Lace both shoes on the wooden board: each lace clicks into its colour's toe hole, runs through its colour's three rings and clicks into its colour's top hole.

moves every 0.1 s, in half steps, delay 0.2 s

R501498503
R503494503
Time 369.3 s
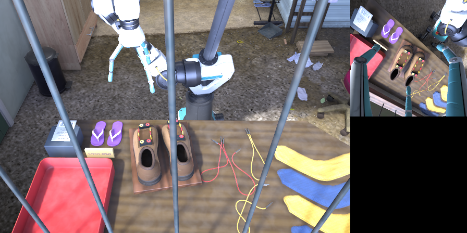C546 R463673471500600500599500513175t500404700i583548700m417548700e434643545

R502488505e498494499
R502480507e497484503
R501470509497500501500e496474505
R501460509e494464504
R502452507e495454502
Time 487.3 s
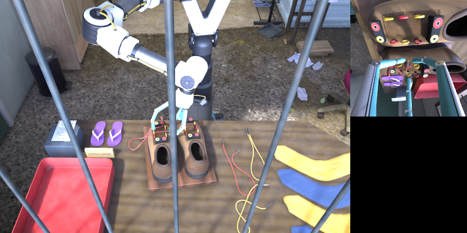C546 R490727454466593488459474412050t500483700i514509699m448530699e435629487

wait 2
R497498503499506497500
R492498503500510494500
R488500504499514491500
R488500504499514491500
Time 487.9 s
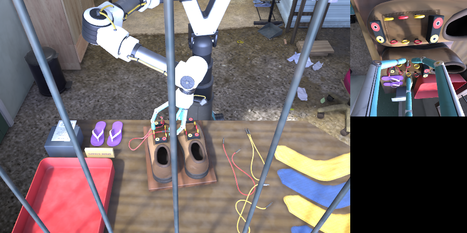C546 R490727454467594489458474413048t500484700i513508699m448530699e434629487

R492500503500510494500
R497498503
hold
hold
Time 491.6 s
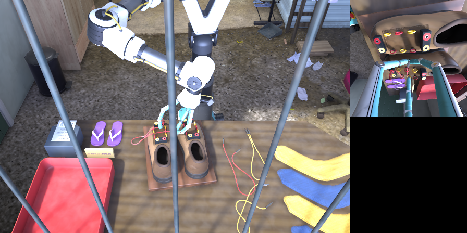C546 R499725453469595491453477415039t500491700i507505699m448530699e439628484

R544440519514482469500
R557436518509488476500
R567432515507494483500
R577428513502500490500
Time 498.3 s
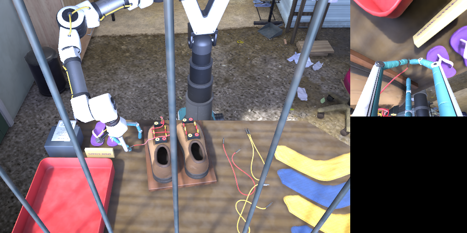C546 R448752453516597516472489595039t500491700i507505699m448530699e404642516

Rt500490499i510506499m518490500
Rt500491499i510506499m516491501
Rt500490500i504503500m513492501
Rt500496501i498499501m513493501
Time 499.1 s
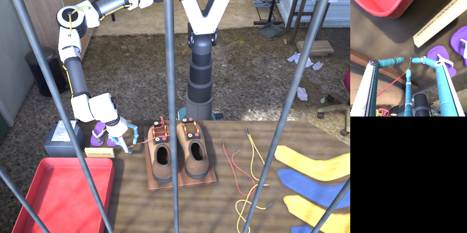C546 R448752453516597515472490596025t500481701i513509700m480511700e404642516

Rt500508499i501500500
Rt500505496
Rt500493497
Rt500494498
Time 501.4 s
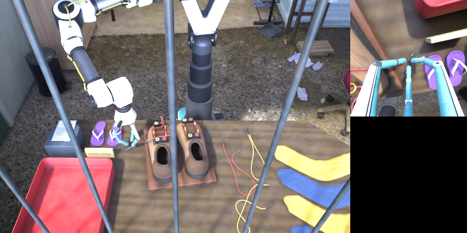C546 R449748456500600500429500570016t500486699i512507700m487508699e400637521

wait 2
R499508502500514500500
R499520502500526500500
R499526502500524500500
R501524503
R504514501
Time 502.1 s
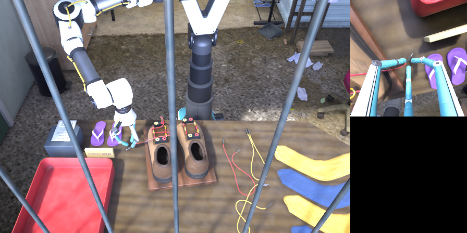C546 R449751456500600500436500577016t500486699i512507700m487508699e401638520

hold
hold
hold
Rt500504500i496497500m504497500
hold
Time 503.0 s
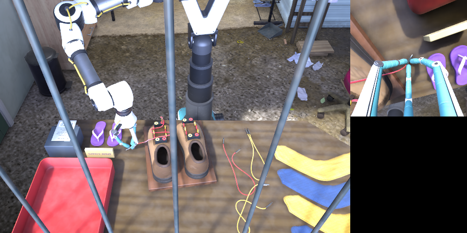C546 R449752456500600500438500578008t500490700i509506700m491505700e401639519

Ri495496500
Ri495496500
Rt500506498i494496497m506496498
Rt500509497i492495495m510495496
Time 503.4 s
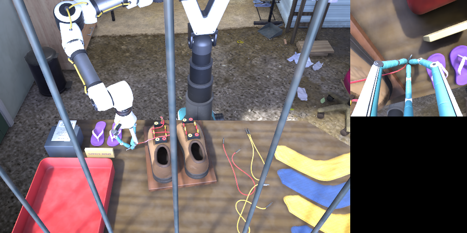C546 R449752456500600500438500578007t500488700i505504700m491505700e401639519

Rt500508497i493495496
Rt500508498m507495497
hold
Rt500507498
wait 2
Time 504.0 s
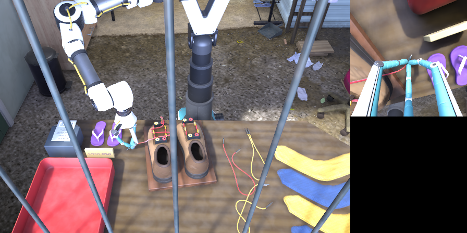C546 R449752456500600500438500578001t500490699i504504699m494504698e401639519

R501492503
R501480503
R501466503
R503454503
R503458503
hold
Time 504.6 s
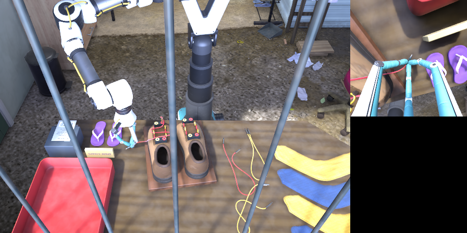C546 R449748456500600500438500578001t500491699i504504699m494504698e400638521

R501486503
hold
hold
hold
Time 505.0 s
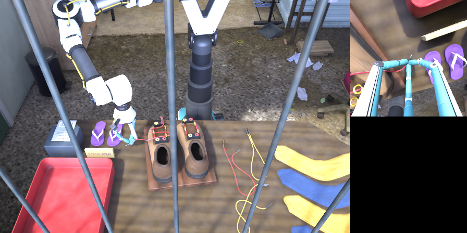C546 R449745456500600500438500578001t500491699i504504699m494504698e400637522

R503478499
R506454496
R514424482
R520406469500498500500e508472486
R527394457500496500500
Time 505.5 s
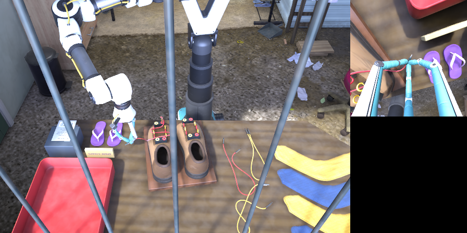C546 R449741455500600500438500578001t500491699i504504699m494504698e399636522

R530388450500494500500
R531388448
R531386448502494501500
R534386447
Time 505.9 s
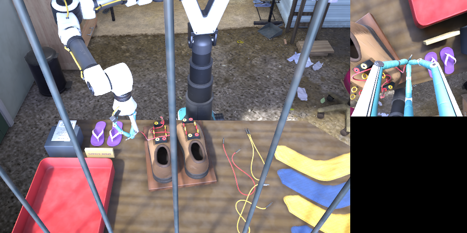C546 R454724448501600500436501577001t500491699i504504699m494504698e402630517

R535388449499494502500
R538392457499494502500
R543396472e529460468
R555406496500494500500
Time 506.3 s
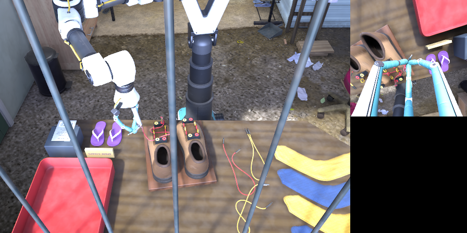C546 R459706439500600500434500575001t500491699i504504699m494504698e408625510

R568414518
R574422537500494500500
R574424548500494500500
R570424557500494500500
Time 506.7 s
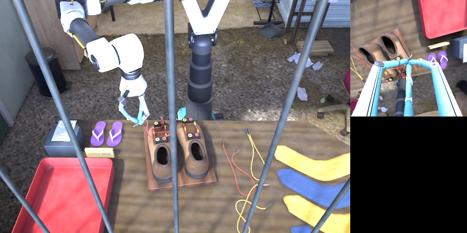C546 R468690438500600500431500573001t500491699i504504699m494504698e412619507

R567422560500494500500
R561426571
R560434579500496500500i493494497
R554452598500496500500e492480516
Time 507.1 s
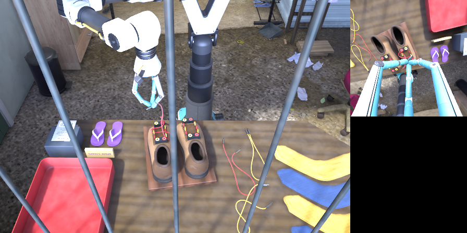C546 R479678447500600500429500570001t500491699i503504699m494504698e414614506

R552468615502494501500e486484520
R548480624502494501500e482488523
R544486620
R535492597503496499500
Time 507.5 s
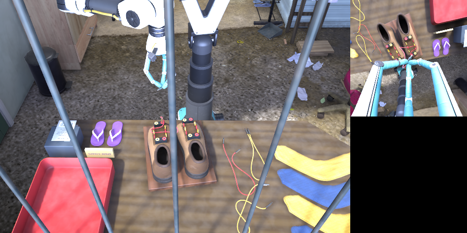C546 R488670463500600499427500568001t500491699i503503699m494504698e412611508

R525494570
R515496540
hold
hold
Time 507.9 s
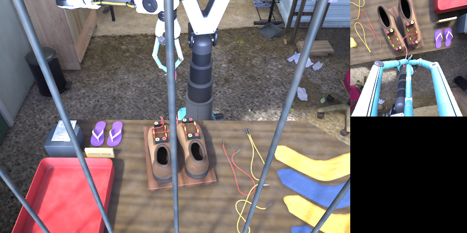C546 R493669478500600500426500567001t500491699i503503699m494504698e412610509

R503498503
hold
hold
hold
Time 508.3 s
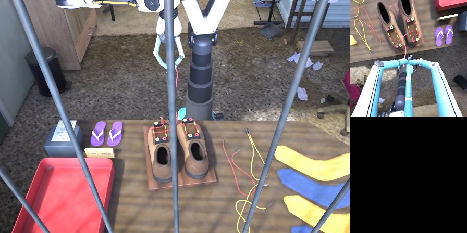C546 R493669480500600500426500567001t500491699i503503699m494504698e412610509

hold
R504500501
hold
hold
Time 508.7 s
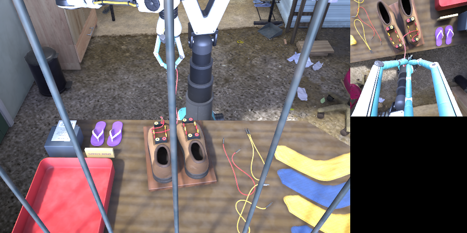C546 R494669480500600500426500567001t500491699i503503699m494504698e412610509

hold
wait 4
R501508509
R500524517498498499500
R496552533498496499500
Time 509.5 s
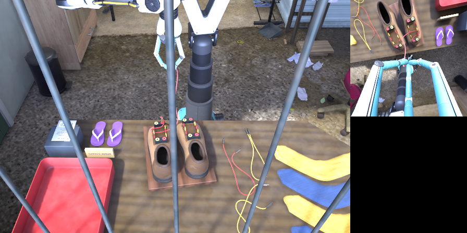C546 R494670480500600500426500567001t500491699i503503699m494504698e412610509

R493578547500492500500
R491600557500492500500
R490612558500492500500e469542531
R492614542e475540525
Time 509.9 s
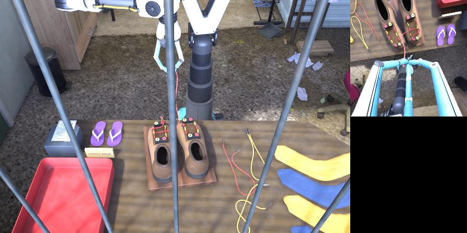C546 R493679485500600500424500565001t500491699i503503699m494504698e408615512

R495608519
R499602485500504500500
R503594454500508500500
R502580434497512497500
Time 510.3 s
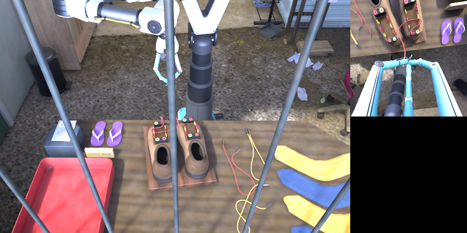C546 R491698490500600500422500563001t500491699i503503699m494504698e406622513

R498566426495516490500
R491544428493522478500
R484524430491524469500
R479510432489526461500
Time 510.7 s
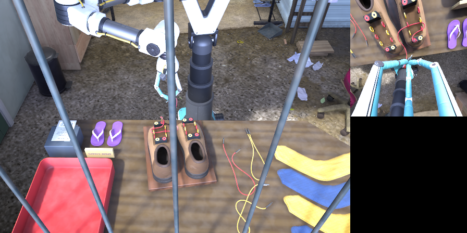C546 R491712479504600499427503568001t500491699i503503699m494504698e406627512

R477504433491528458500
R475502432491528456500
R475502432491528456500
R475506437494528461500
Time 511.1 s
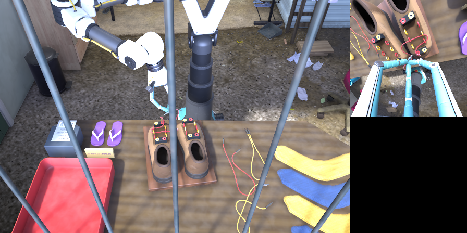C546 R489714467525597493441521578001t500491699i503503699m494504698e399632523

R475512443493530467500
R477520455495532479500
R477526465494532487500
R479528477496530494500
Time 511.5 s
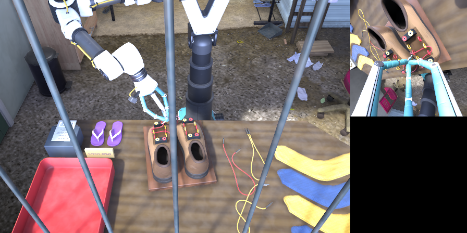C546 R486715456543589485460534585001t500491699i503503699m494504698e395635531

R484524485497524497500
R491514495498516499500
R496506499498508499500
hold
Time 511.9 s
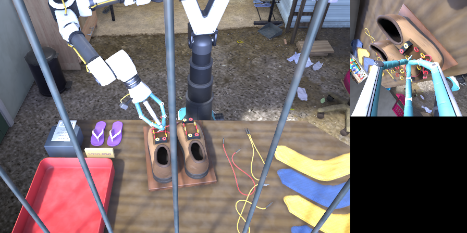C546 R483720451544587476476537590001t500491699i503503699m494504698e394636533

hold
hold
hold
R501502503502496494500
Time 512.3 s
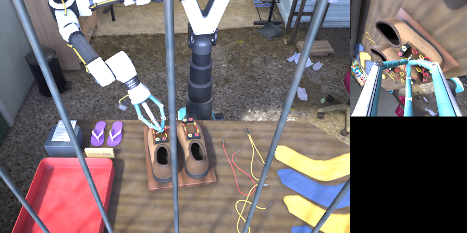C546 R482721450543586474478538590001t500491699i503503699m494504698e394636534

R497508501502492488500
R496512500502492488500
R494514498
R494510498
R492508499500502500500
